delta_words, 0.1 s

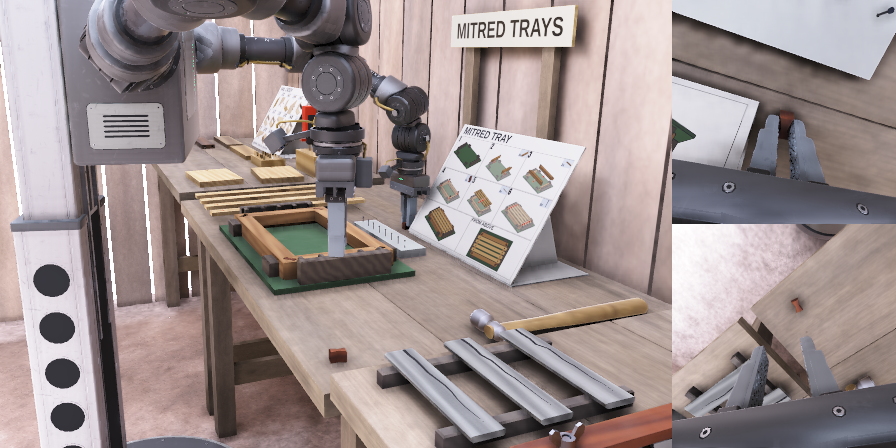R 3 247 826, 0 100 0, 7 0 100, 34. L 181 411 1567, 0 100 0, -45 0 89, 13. Base. Camera 434, 0 26 97, 100 0 0

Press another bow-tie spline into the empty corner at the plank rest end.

R right 0 L right 0 tipaway 0 close 13
